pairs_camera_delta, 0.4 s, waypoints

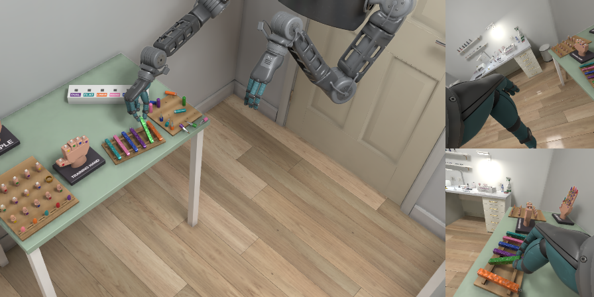R -300 -115 1990, 13 91 40, -80 34 -49, 2, tips 15 34 125, 16 58 126, 6 44 73, -10 40 64. L 108 -177 1692, -7 65 76, 51 -63 58, 96, tips 15 12 123, 21 -106 124, 4 -106 125, -13 -107 122. Base. Camera 2301, 7 -65 -76

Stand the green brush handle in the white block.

R: position x=+23 y=-23 z=-69 rotation rx=+0.0 ry=+0.0 rz=-0.1 grip=-2 thumb thumb_x=+0 thumb_y=+2 thumb_z=+0 index index_x=+0 index_y=-2 index_z=-1 middle middle_x=+0 middle_y=+0 middle_z=+0 ring ring_x=+0 ring_y=+0 ring_z=+0 | L: position x=+0 y=+0 z=+0 | base forward=+0 left=+0 turn_left=+0.0
